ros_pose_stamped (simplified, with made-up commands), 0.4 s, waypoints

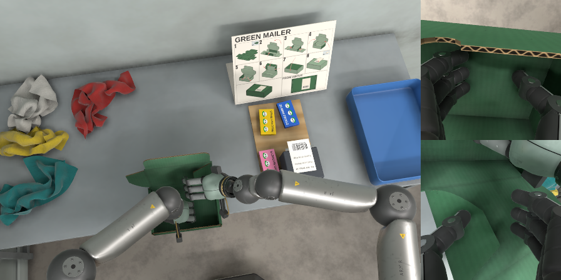R 593 103 163, 34 55 -76, -30 83 47, 48, tips 0 -34 145, 23 32 146, 0 32 146, -23 32 146. L 521 185 21, 0 -1 -100, 3 100 -1, 52, tips 0 35 145, 23 -34 147, 0 -34 147, -23 -34 147. Base. Camera 349 106 1302, 31 -6 -95, -17 -99 0
right_pose: {position: {x: 0.5930, y: 0.1028, z: 0.1630}, orientation: {x: -0.100, y: 0.934, z: 0.273, w: 0.209}}
right_gripper: {position: 0.0483}
right_thumb: {thumb_x: 0.0000, thumb_y: -0.0342, thumb_z: 0.1454}
right_index: {index_x: 0.0230, index_y: 0.0322, index_z: 0.1463}
right_middle: {middle_x: 0.0000, middle_y: 0.0318, middle_z: 0.1463}
right_ring: {ring_x: -0.0230, ring_y: 0.0317, ring_z: 0.1463}
left_pose: {position: {x: 0.5207, y: 0.1850, z: 0.0206}, orientation: {x: 0.014, y: 1.000, z: -0.003, w: 0.001}}
left_gripper: {position: 0.0515}
left_thumb: {thumb_x: 0.0000, thumb_y: 0.0353, thumb_z: 0.1452}
left_index: {index_x: 0.0230, index_y: -0.0341, index_z: 0.1467}
left_middle: {middle_x: 0.0000, middle_y: -0.0339, middle_z: 0.1468}
left_ring: {ring_x: -0.0230, ring_y: -0.0335, ring_z: 0.1468}
base: {forward: 0.0000, left: 0.0000, turn_left: 0.000}

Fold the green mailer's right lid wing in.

right_pose: {position: {x: 0.5962, y: 0.1028, z: 0.1626}, orientation: {x: -0.100, y: 0.934, z: 0.274, w: 0.208}}
right_gripper: {position: 0.0514}
right_thumb: {thumb_x: 0.0000, thumb_y: -0.0361, thumb_z: 0.1452}
right_index: {index_x: 0.0230, index_y: 0.0328, index_z: 0.1469}
right_middle: {middle_x: 0.0000, middle_y: 0.0338, middle_z: 0.1463}
right_ring: {ring_x: -0.0230, ring_y: 0.0337, ring_z: 0.1463}
left_pose: {position: {x: 0.5201, y: 0.1863, z: 0.0083}, orientation: {x: 0.015, y: 1.000, z: 0.001, w: -0.001}}
left_gripper: {position: 0.0536}
left_thumb: {thumb_x: 0.0000, thumb_y: 0.0352, thumb_z: 0.1456}
left_index: {index_x: 0.0230, index_y: -0.0353, index_z: 0.1471}
left_middle: {middle_x: 0.0000, middle_y: -0.0361, middle_z: 0.1480}
left_ring: {ring_x: -0.0230, ring_y: -0.0376, ring_z: 0.1478}
base: {forward: 0.0001, left: -0.0001, turn_left: 0.000}
